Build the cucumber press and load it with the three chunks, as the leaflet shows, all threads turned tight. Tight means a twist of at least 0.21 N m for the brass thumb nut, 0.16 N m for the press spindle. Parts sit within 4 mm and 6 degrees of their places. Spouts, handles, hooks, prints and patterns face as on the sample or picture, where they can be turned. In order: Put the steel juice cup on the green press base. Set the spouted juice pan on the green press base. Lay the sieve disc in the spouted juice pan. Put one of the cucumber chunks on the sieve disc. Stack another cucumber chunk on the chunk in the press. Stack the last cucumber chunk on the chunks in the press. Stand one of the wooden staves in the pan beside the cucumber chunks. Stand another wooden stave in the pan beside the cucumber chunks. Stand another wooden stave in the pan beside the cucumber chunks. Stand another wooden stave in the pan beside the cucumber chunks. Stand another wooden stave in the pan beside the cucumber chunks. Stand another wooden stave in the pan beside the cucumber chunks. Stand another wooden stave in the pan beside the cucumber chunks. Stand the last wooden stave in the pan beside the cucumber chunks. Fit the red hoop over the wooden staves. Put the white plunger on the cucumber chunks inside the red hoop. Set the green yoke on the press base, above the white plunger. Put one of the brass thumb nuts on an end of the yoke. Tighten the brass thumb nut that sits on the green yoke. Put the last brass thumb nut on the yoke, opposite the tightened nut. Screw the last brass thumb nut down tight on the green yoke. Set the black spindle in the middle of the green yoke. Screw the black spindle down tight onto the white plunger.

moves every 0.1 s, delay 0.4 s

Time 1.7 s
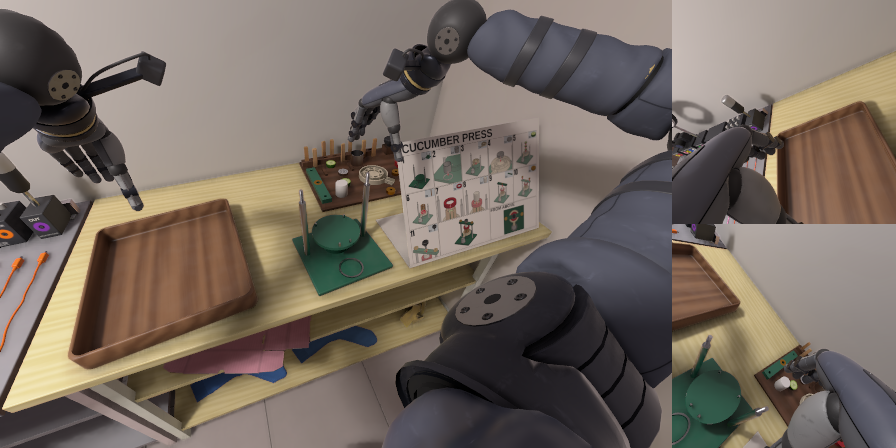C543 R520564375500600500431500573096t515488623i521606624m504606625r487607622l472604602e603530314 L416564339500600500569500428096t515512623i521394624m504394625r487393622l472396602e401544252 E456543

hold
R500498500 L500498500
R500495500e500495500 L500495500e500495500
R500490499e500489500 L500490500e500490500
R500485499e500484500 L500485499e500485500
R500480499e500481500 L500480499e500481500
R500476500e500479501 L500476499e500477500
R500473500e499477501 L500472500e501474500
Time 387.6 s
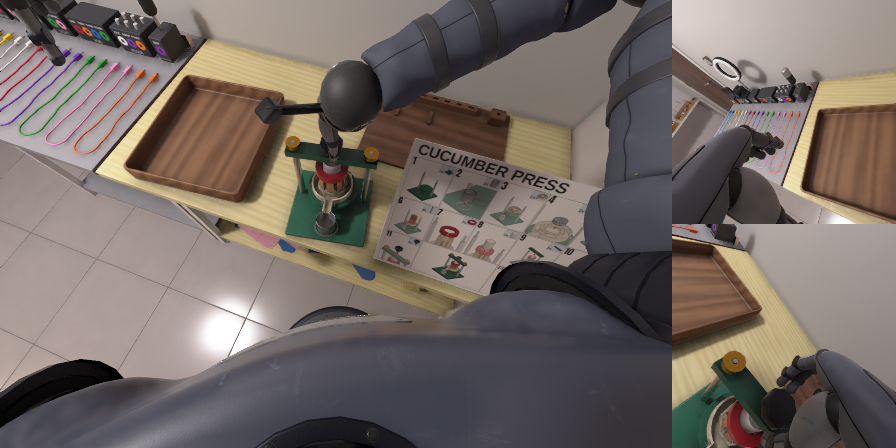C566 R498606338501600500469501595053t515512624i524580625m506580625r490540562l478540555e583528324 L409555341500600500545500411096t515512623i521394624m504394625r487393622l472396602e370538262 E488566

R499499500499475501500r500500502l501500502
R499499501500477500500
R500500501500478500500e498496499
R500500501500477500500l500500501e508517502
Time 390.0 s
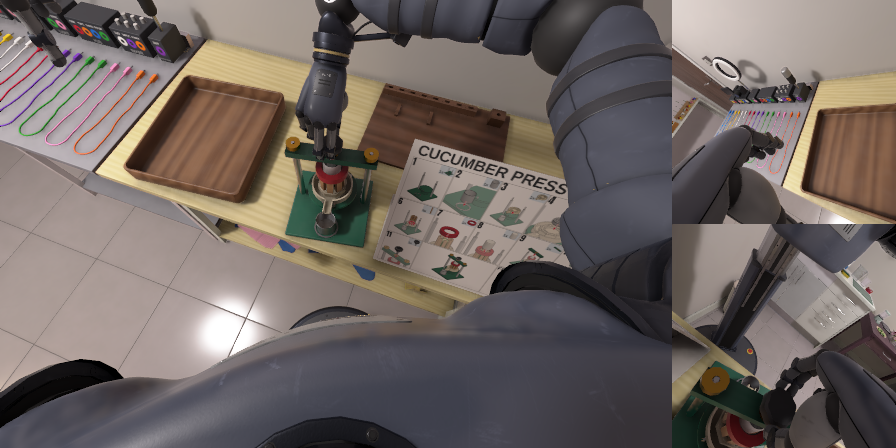C566 R498606338500600499470499404039t515519624i523573625m506573625r490540560l479540555e573548329 L409555341500600500545500411096t515512623i521394624m504394625r487393622l472396602e371538262 E488566

R500500500501549500500e533481484
R500500500501545500500r499501499l500501499e522471487
R500500500500538500500
R500500500500532501500
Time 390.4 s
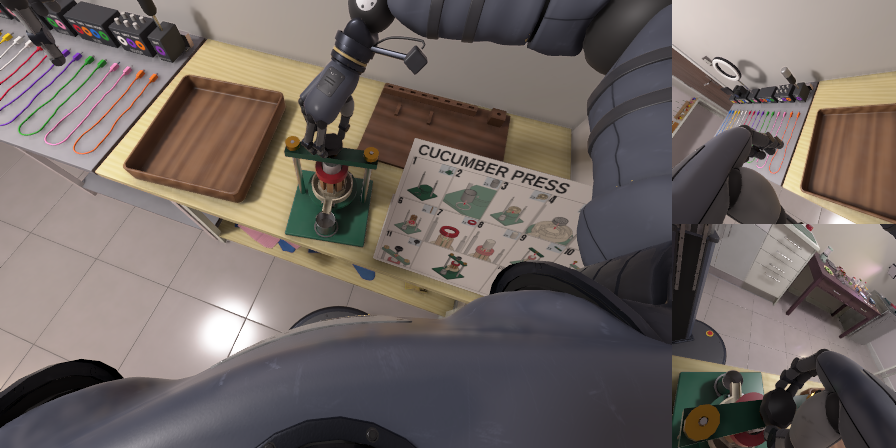C566 R498606338501600500416500445039t515519624i524573625m506573625r490540558l479540552e589545324 L409555341500600500545500411096t515512623i521394624m504394625r487393622l472396602e370538262 E488566

R500500500500530500500t503522495r500502499e500476496
R500500500500530500500e495475498
R500500499500530500500
R500500499500530500500
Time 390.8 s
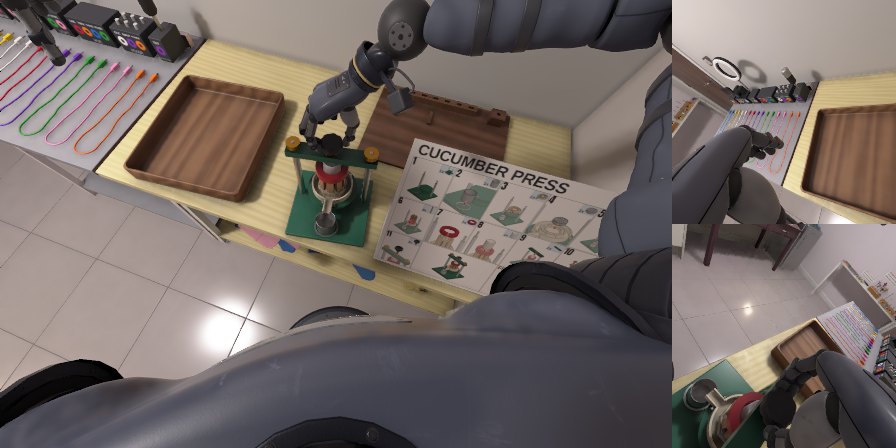C566 R498606339500600500400500503039t515519624i524573625m506573625r490541557l478542551e596535319 L409555341500600500545500411096t515512623i521394624m504394625r487393622l472396602e371538263 E488566

R499500500499531500500
R500500500499537500500
R500500500500545499500e477509514
R499500500500550499500
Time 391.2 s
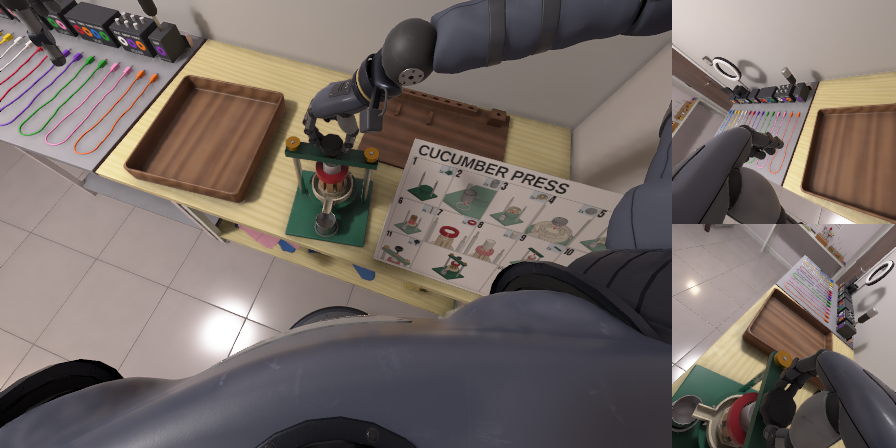C566 R499606338500600500410500544039t515520624i524573625m506573625r490543556l478542551e595529319 L409555341500600500545500411096t515512623i521394624m504394625r487393622l472396602e371538262 E488566

R499500500500553500500e454504518
R500500501500555500500
R500500501500555499500e447507515
R500500501500555499500
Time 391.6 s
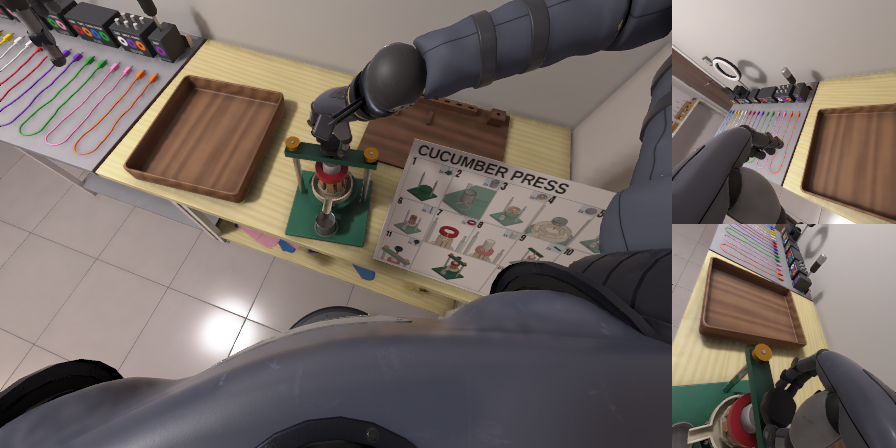C566 R498607338500600500441500581039t515520624i524574625m506573625r490543556l478542551e590533322 L409555341500600500545500411096t515512623i521394624m504394625r487393622l472396602e370538262 E488566

R500500500499555499500e449499506
R500500500499541499500e463489502
R500499500500520498500
Rt505522495
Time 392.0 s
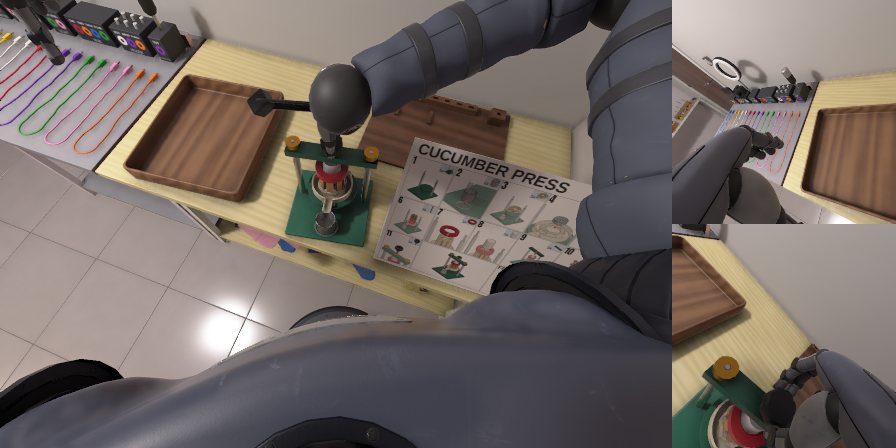C566 R499606338499600500514500599039t515520624i524573625m506573625r490543556l478542551e571535329 L409554341500600500545500411096t515512623i521394624m504394625r487393622l472396602e371538263 E488566

hold
R501499501499501500500t504521495
R500499501499500500500t501510498i499495499m500496499
R500499501499499500500t499500500i500501500m500501500
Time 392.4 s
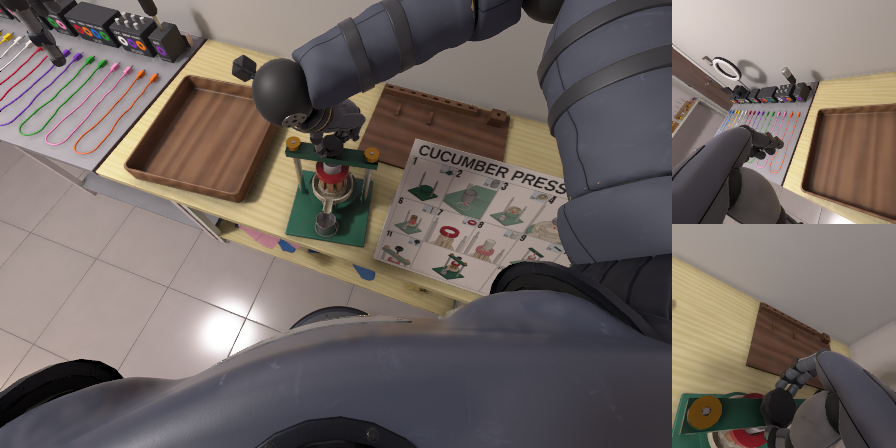C566 R499607338500600501564499577039t514520624i524573625m506573625r490543556l478542551e557534331 L409555341500600500545500411096t515512623i521394624m504394625r487393622l472396602e371538262 E488566

R500500501500498500500t499499500i500502500m500502500
R500500500500498500500t499498500i500503500m500503500
R500500500499484500500t500497500i500504500m500504500
R500500500499463500500t500495500i500505500m500505500r500498502l500499501e526487496
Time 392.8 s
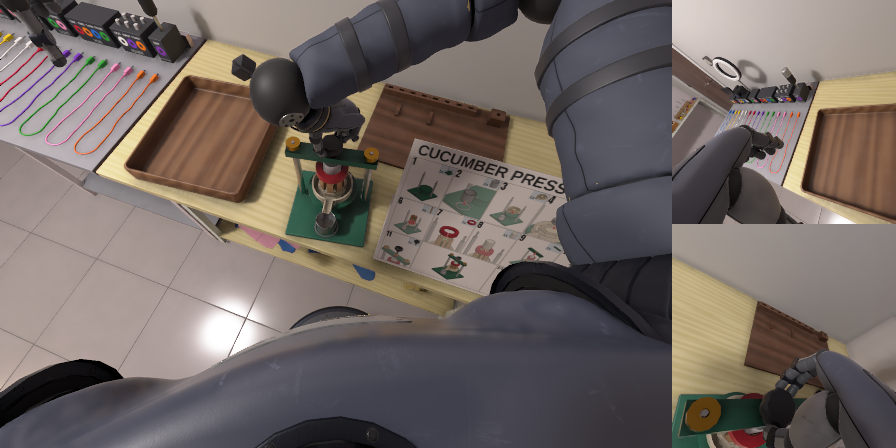C566 R499607338500600501565499576039t516519624i523573625m506573625r490543556l478542551e557534331 L409555341500600500545500411096t515512623i521394624m504394625r487393622l472396602e371538262 E488566

R501500500500449500500t500496500m500504500r500499504l501497503
R502499499500445500500t500498500r500497505l501498505
R502499499500458500500r500499506l500499503e539494490
R501499500500480500500l500500502
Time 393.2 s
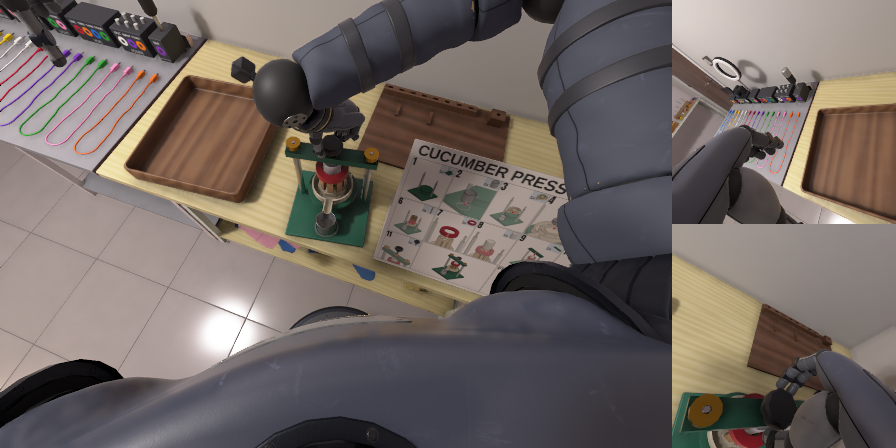C566 R498607339500600500557500582046t515516624i523577625m506576625r490543556l478542551e559533330 L409555341500600500545500411096t515512623i521394624m504394625r487393622l472396602e371538262 E488566

R499500500500495500500r500501503l500500502
Rr500500502
Rr500500502l501500502
hold
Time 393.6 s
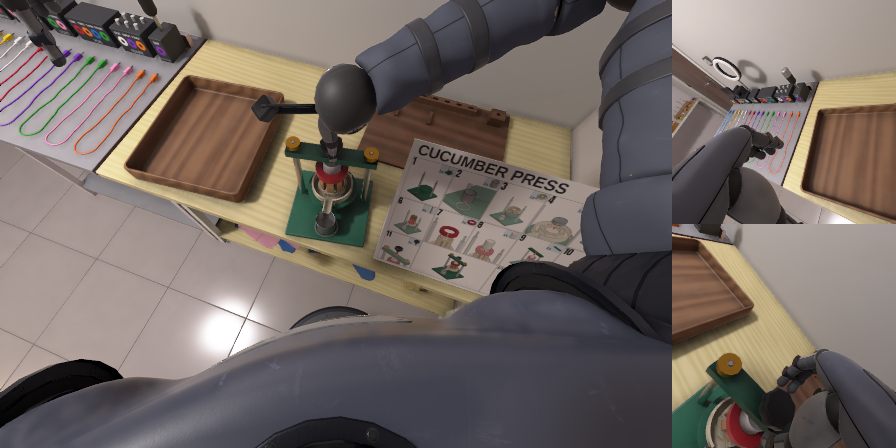C566 R498606339500600500487500599053t515512624i523580625m506580625r490540563l478539556e576528327 L409555341500600500545500411096t515512623i521394624m504394625r487393622l472396602e370538262 E488566

Rl500500502
R501500500
Rl500500501
hold
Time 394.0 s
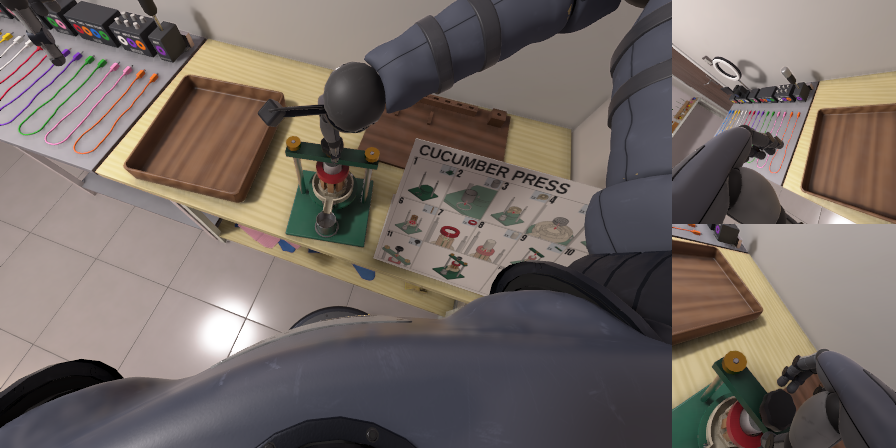C566 R499606339500600500486500599053t515512624i523580625m506580625r490540565l478539558e577528326 L409555341500600500545500411096t515512623i521394624m504394625r487393622l472396602e371538262 E488566

hold
hold
Rt500505500i500495500m500495500
R500500499500501500500
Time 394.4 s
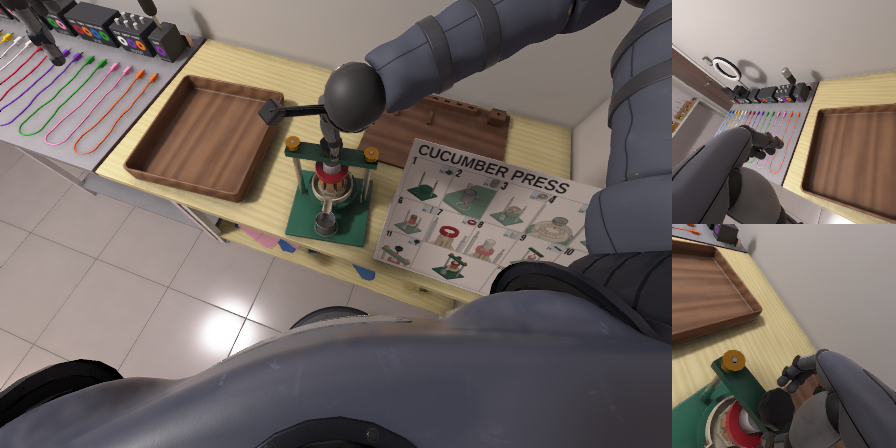C566 R499606339500600500486500599053t515512624i523580625m506580625r490541566l478539559e577528326 L409555341500600500545500411096t515512623i521394624m504394625r487393622l472396602e371538262 E488566

R499500499500502500500t500505500
Rt500504500i500496500m500496500
R500500500500502500500t500504500i500496500m500496500
Rt500499500i500501500m500499500
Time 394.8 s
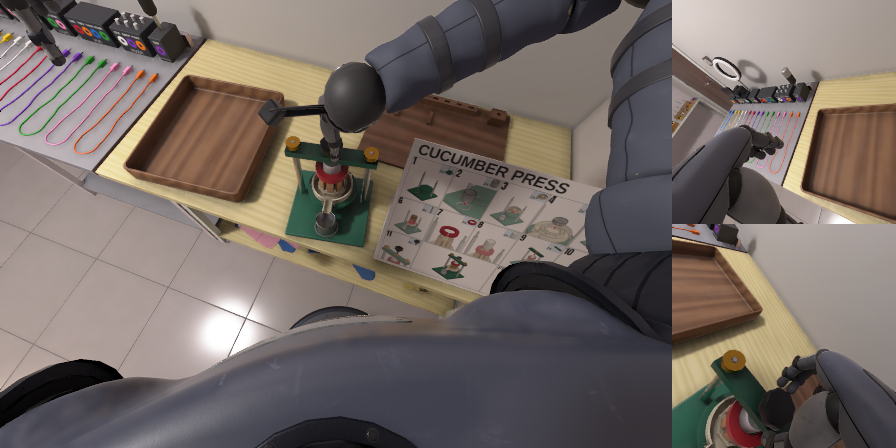C566 R499606339500600500486500599048t515515625i523578625m506578625r490541566l479539559e577528326 L409555341500600500545500411096t515512623i521394624m504394625r487393622l472396602e371538262 E488566

R501500500500502500500t501515497i500494499m500494498r500500499l500500499
R500500500500503500500t503531491i499486497m500487496r500500497l501500497
R500500500500508500500t504542484i498480495m500481493
R500500501500513500500t505540485i498480495r500500497l501501497
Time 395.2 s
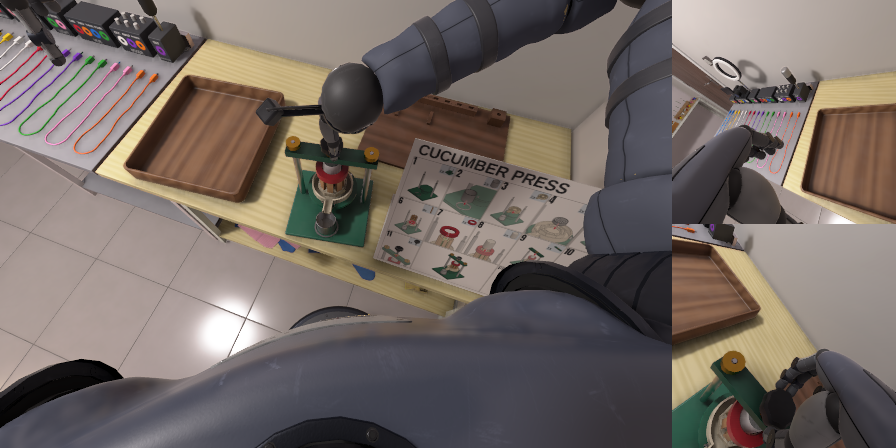C566 R499606338500600500489500599042t515517625i524575625m506574625r490541566l479539559e576528327 L409555341500600500545500411096t515512623i521394624m504394625r487393622l472396602e371538262 E488566

R499500501500516500500t505538487r500500497
R499500501500517500500t506539486i497479495m499481494l500500498
R499500501500517500500t508541484i497479494m499480493r500500497l500500498
R500500501500517500500l500500498
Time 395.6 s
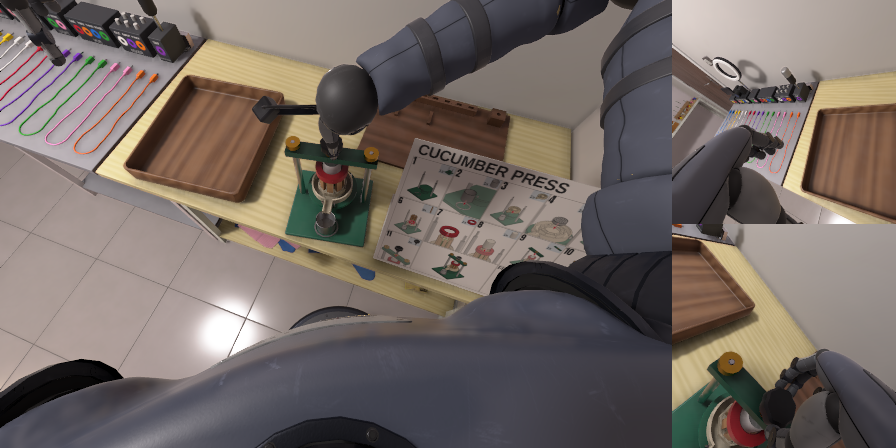C566 R499607338500600500500500600038t514521624i524574625m506573625r490540563l479539556e573529328 L409555341500600500545500411096t515512623i521394624m504394625r487393622l472396602e371538263 E488566

R500500501500517500500r500501497l500501498e483501502
R499500501500517500500
R499501501500517500500t511542484r500501498l500501498
R500501501500516500500
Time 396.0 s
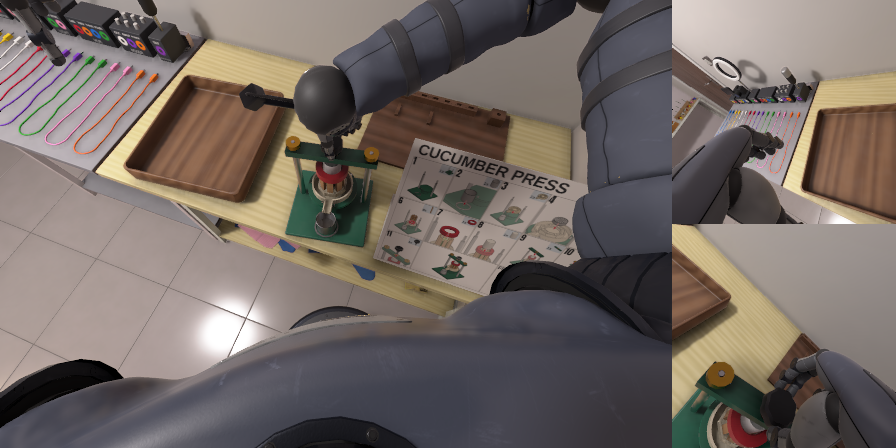C566 R498607338500600500524500597037t511520624i525572625m506573625r490540559l479540554e567531329 L409555341500600500545500411096t515512623i521394624m504394625r487393622l472396602e371538263 E488566

R500500501500511500500t514542483r499501499l500501499
hold
Rt516542483i496480494m499479492r499501499
hold
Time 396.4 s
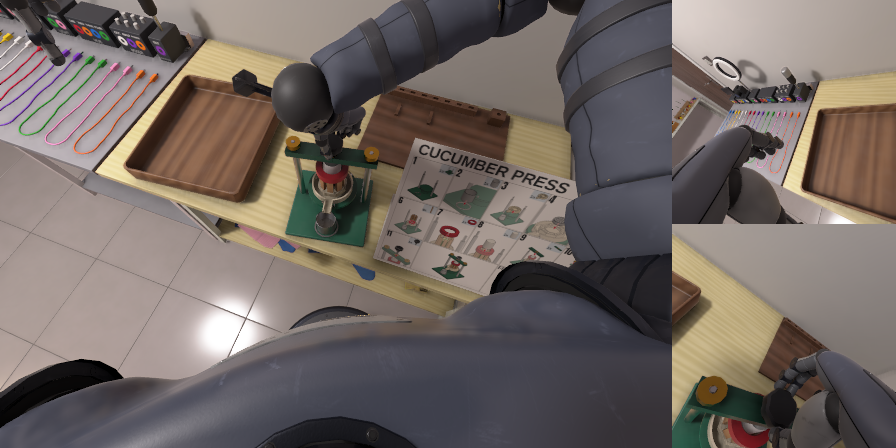C566 R498607339500600500546500589037t509520624i525572625m507573625r490541557l478541551e561532330 L409555341500600500545500411096t515512623i521394624m504394625r487393622l472396602e371538263 E488566

Rt512533490i497485496m499484495
Rt503512498i499494499m500495499
R500501501t498500500i501500500m500501500
Rt499498500i500502500m500502500
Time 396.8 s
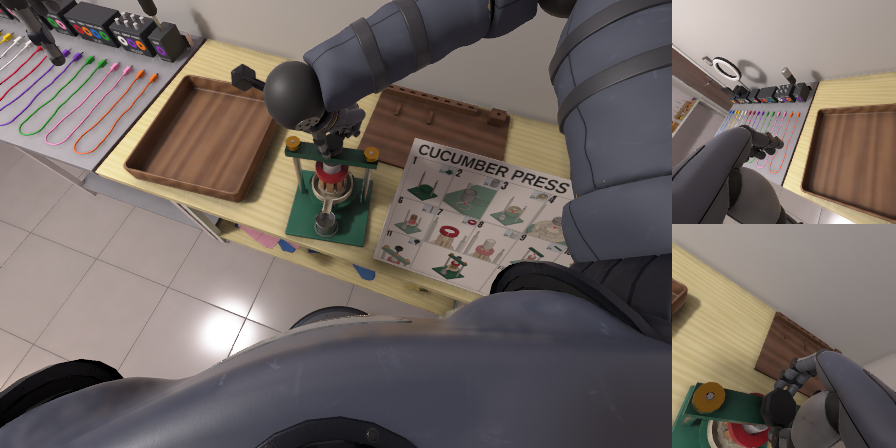C566 R498607339500600500549500587037t511520624i525572625m506573625r489542556l478542551e560532330 L409555341500600500545500411096t515512623i521394624m504394625r487393622l472396602e371538263 E488566

Rt500498500i500503500m500503500
Rt500497499i500504500m500504500
Rt503489499i500511500m500511500r500499504l501498504
Rt505491500i499508500m500507500l500499503
Rt504495501r500500505l500498506
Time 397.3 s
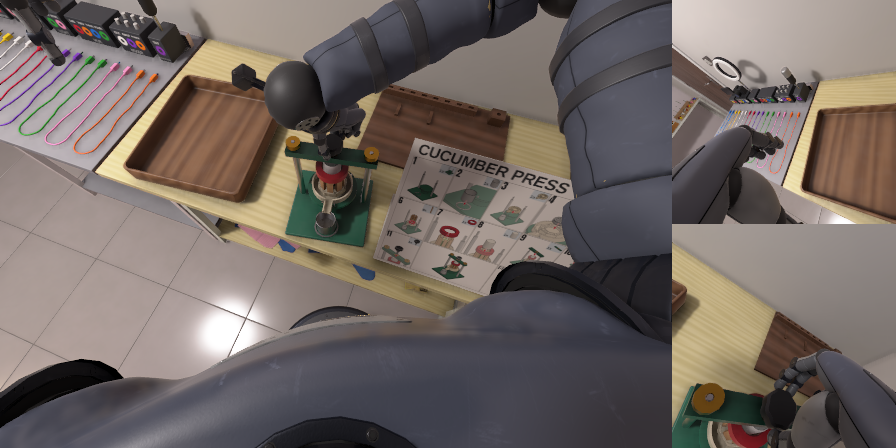C566 R498607339500600500549500587042t509517624i525574625m506575625r489542556l478542551e560532330 L409555341500600500545500411096t515512623i521394624m504394625r487393622l472396602e371538263 E488566

Rt503500501i499501500r500499505
R499499500t502502500r500499505l501499504
hold
Rl501500502
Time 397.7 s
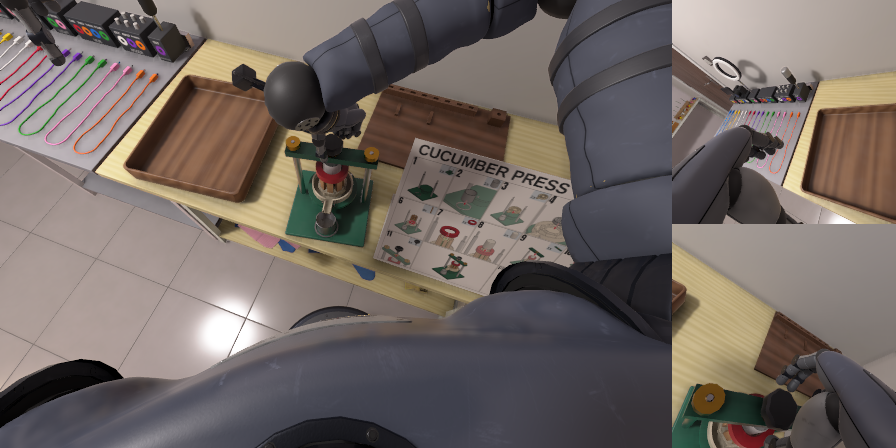C566 R498607339500600500550500587061t513508624i525583625m506584625r490541560l478540554e560532330 L409555341500600500545500411096t515512623i521394624m504394625r487393622l472396602e371538262 E488566

Rr500500501
hold
R501498499
R501493499
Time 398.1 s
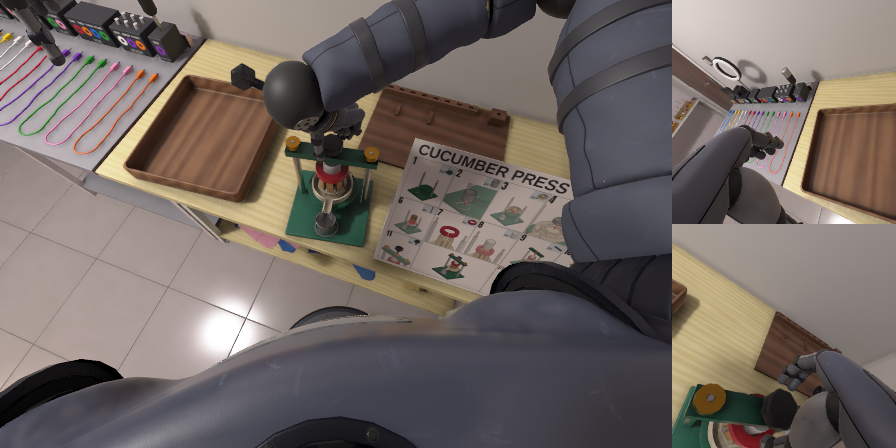C566 R498607339500600500550500587059t515510624i524584625m506584625r490541565l479539559e560532330 L409555341500600500545500411096t515512623i521394624m504394625r487393622l472396602e371538262 E488566

R500485500
R500477500
R500472500e503482496
R500470500e503479495
R500473500e501476493
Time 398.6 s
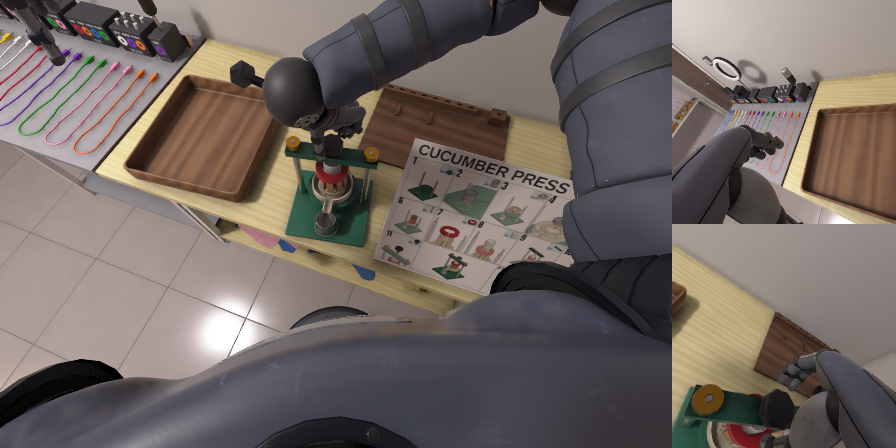C566 R498604339500600500550500587059t515510624i524584625m506584625r490541566l479539560e561531330 L409555341500600500545500411096t515512623i521394624m504394625r487393622l472396602e371538262 E488566

R500481499e500478493
R500490500e499485495
R500496500
hold
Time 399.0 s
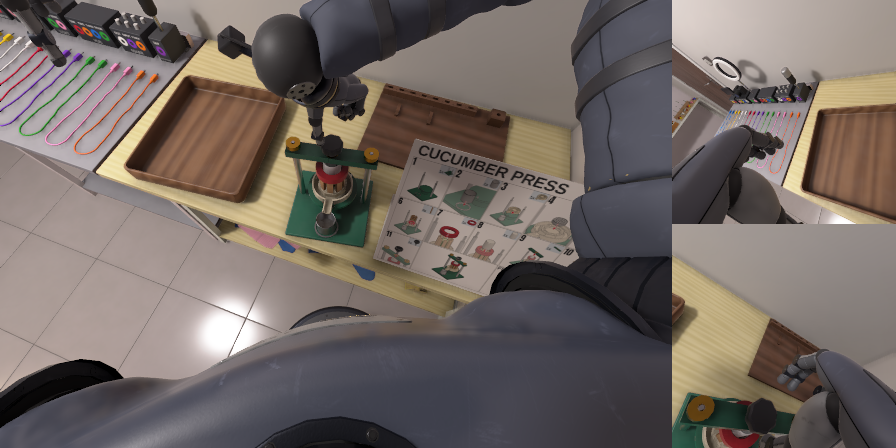C566 R498593339500600500550500587059t515510624i524584625m506584625r490541566l479539560e562525328 L409555341500600500545500411096t515512623i521394624m504394625r487393622l472396602e371538262 E488566

R500500500
hold
hold
hold
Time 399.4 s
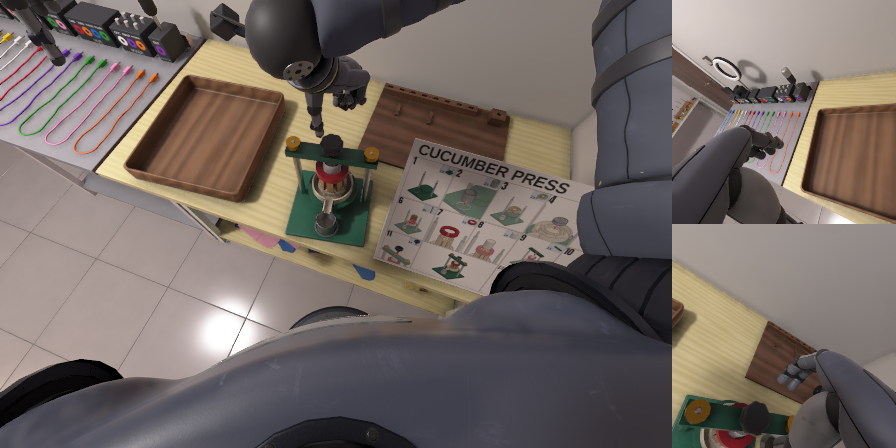C566 R498589338500600500550500587059t515510624i524584625m506584625r490541566l479539560e562518326 L409555341500600500545500411096t515512623i521394624m504394625r487393622l472396602e371538262 E488566

hold
hold
hold
hold
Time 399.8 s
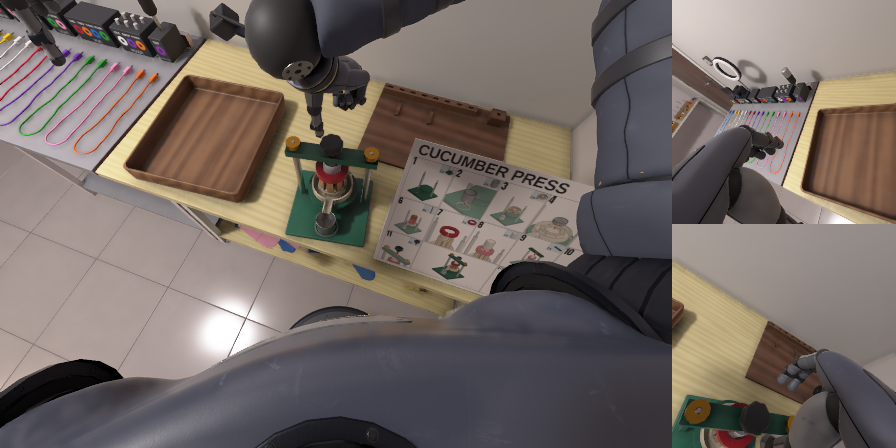C566 R498589339500600500550500587059t515510624i524584625m506584625r490541566l479539560e562518326 L409555341500600500545500411096t515512623i521394624m504394625r487393622l472396602e371538262 E488566

hold
hold
hold
hold
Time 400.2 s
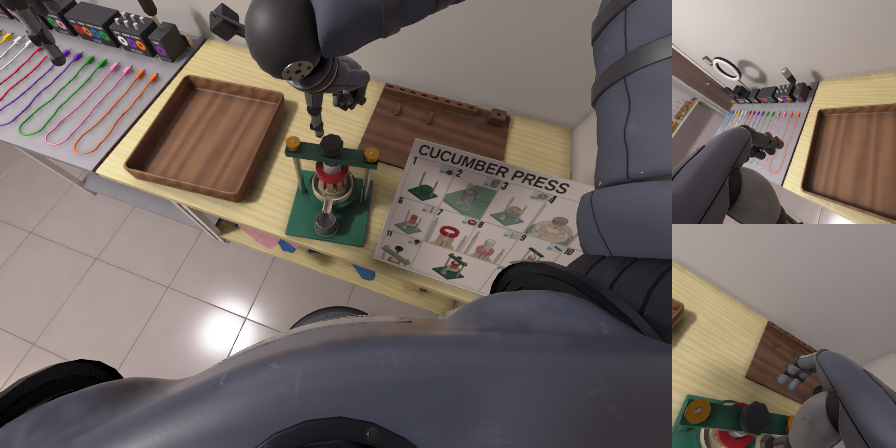C566 R498589339500600500550500587059t515510624i524584625m506584625r490541566l479539560e562518326 L409555341500600500545500411096t515512623i521394624m504394625r487393622l472396602e371538262 E488566

done
